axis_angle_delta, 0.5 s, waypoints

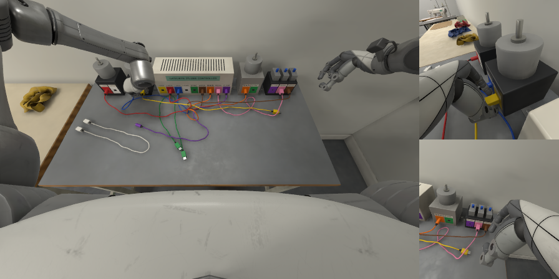R 530 -392 1048, 9 33 -94, 96 -26 0, 13, tips 16 30 122, 18 71 123, 7 47 80, -11 44 71. L 679 348 868, 42 -2 -91, -5 -100 0, 13, tips 15 -30 134, 16 -71 136, 7 -47 79, -11 -43 71. Base. Head 0 62. Camera 120 -1 1391, 47 0 -88, 0 -100 0

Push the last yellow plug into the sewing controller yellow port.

right position: 0.0 0.0 0.0; gripper: 1.3; thumb: 0.0 0.0 0.0; index: -0.1 0.0 0.0; middle: 0.0 0.0 0.0; ring: 0.0 0.0 -0.1
left position: -2.6 0.1 2.3; thumb: 0.0 0.0 0.0; index: 0.0 0.1 0.0; middle: 0.0 -0.1 0.1; ring: 0.0 0.0 0.0
base: 0.0 0.0 0.0
